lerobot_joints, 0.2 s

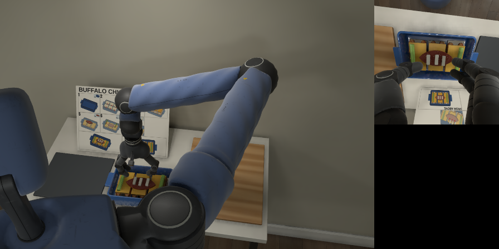R joints 89 45 -108 116 -73 -9 93, 649 -234 138, 1 0 -100, 40 91 1, 65, tips 0 -43 171, 15 45 175, -15 44 175. Torso joints 885. Camera -334 -163 1332, 69 -19 -70, -28 -96 -2
{"j1.pos": 89.4, "j2.pos": 45.4, "j3.pos": -108.0, "j4.pos": 115.8, "j5.pos": -73.1, "j6.pos": -9.3, "j7.pos": 93.0, "grip.pos": 43, "thumb_x.pos": 0.0, "thumb_y.pos": -43.4, "thumb_z.pos": 170.7, "index_x.pos": 15.2, "index_y.pos": 44.6, "index_z.pos": 175.3, "middle_x.pos": -15.2, "middle_y.pos": 44.5, "middle_z.pos": 175.4, "t1.pos": 885.2}

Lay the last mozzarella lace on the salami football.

{"j1.pos": 92.0, "j2.pos": 45.9, "j3.pos": -106.1, "j4.pos": 119.2, "j5.pos": -76.5, "j6.pos": -6.4, "j7.pos": 96.2, "grip.pos": 46, "thumb_x.pos": 0.0, "thumb_y.pos": -47.1, "thumb_z.pos": 174.9, "index_x.pos": 15.2, "index_y.pos": 45.2, "index_z.pos": 176.8, "middle_x.pos": -15.2, "middle_y.pos": 45.1, "middle_z.pos": 176.8, "t1.pos": 885.0}
